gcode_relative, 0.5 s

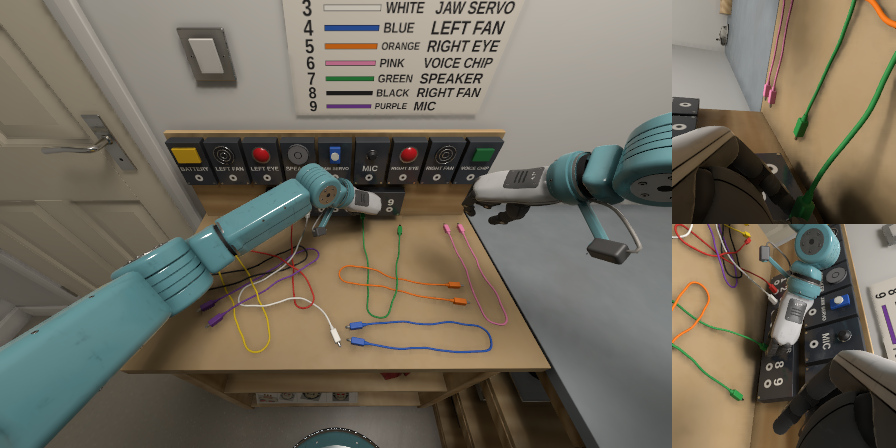R 490 -272 194, 35 -24 -91, 57 82 0, 11, tips 15 29 124, 15 66 126, 6 43 74. L 648 -71 58, 61 -1 -80, 1 100 0, 0, tips 16 -38 123, 16 -60 125, 6 -35 72. Base. Head 0 46. Camera 177 0 494, 70 0 -72, 0 -100 0

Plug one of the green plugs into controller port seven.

T1 G91 G1 X0.0 Y0.0 Z0.0 A0.0 B0.0 C0.0 S10.5
T2 G91 G1 X-1.1 Y-0.9 Z1.1 A0.0 B0.0 C0.5 S0.4
